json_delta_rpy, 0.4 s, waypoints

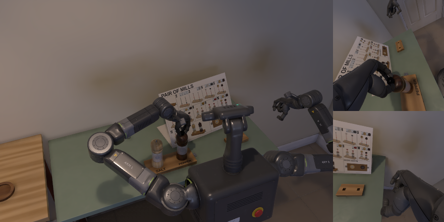R 370 -471 175, 12 38 -92, 95 -30 0, 29, tips 16 17 107, 16 77 107, 6 43 74, -10 40 66, -21 40 59. L 419 26 193, 0 0 -100, -37 93 0, 16, tips 16 -30 124, 24 -62 126, 6 -61 125, -10 -40 58, -21 -40 52. Base. Camera -531 452 1164, 73 -27 -63, -36 -93 -2

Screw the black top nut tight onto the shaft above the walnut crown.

{"right": {"position": {"x": -0.1, "y": -0.3, "z": -0.3}, "thumb": {"thumb_x": -0.1, "thumb_y": -0.4, "thumb_z": -0.2}, "index": {"index_x": 0.0, "index_y": 0.1, "index_z": -0.1}, "middle": {"middle_x": 0.0, "middle_y": 0.2, "middle_z": -0.7}, "ring": {"ring_x": 0.0, "ring_y": 0.0, "ring_z": -0.4}, "little": {"little_x": 0.2, "little_y": 0.0, "little_z": -0.3}}, "left": {"position": {"x": 0.4, "y": -0.4, "z": 0.3}, "rotation": {"roll": -0.2, "pitch": 0.4, "yaw": -50.6}, "grip": 0.01, "thumb": {"thumb_x": -0.9, "thumb_y": -13.9, "thumb_z": -4.0}, "index": {"index_x": -1.6, "index_y": 9.1, "index_z": -3.0}, "middle": {"middle_x": 0.0, "middle_y": 6.3, "middle_z": -2.8}, "ring": {"ring_x": -0.9, "ring_y": -1.3, "ring_z": -1.2}, "little": {"little_x": 0.2, "little_y": -0.9, "little_z": -0.9}}, "base": {"forward": 0.0, "left": -0.1, "turn_left": 0.0}}
